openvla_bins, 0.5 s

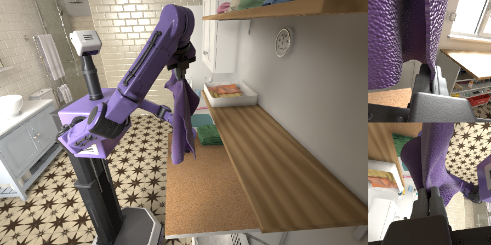R -14 -169 674, 3 42 91, -92 36 -14, 7. L -45 159 892, -35 42 -84, -94 -14 32, 7. Base. Camera 1647, -3 -88 -47

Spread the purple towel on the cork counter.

128 128 128 128 128 128 17 128 128 128 128 128 128 12 128 128 128
